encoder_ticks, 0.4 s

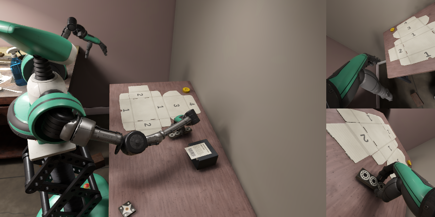R joints 63 26 -46 49 86 -76 -84, 621 -178 896, 16 1 -99, 2 100 1, 28, tips 14 22 124, 23 65 125, 5 65 127, -10 43 56, -22 42 50. L joints 4 58 47 134 75 -111 19, 330 390 1159, 0 0 -100, -100 0 0, 96, tips 15 12 123, 21 -106 124, 4 -106 125, -13 -107 122, -28 -104 102. Torso joints 299. Base. Camera 43 -930 1805, 40 67 -63, 88 -47 6
2770,2338,1527,2603,3025,1179,1091,28,14,22,124,23,65,125,5,65,127,-10,43,56,-22,42,50,2093,2713,2588,3570,2905,787,2270,96,15,12,123,21,-106,124,4,-106,125,-13,-107,122,-28,-104,102,299,0,0,2048

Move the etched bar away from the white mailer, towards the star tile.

2770,2342,1528,2611,3025,1177,1096,8,15,45,118,22,57,122,5,45,116,-10,43,55,-21,41,51,2092,2712,2589,3571,2905,787,2269,96,15,12,123,21,-106,124,4,-106,125,-13,-107,122,-28,-104,102,299,0,0,2048
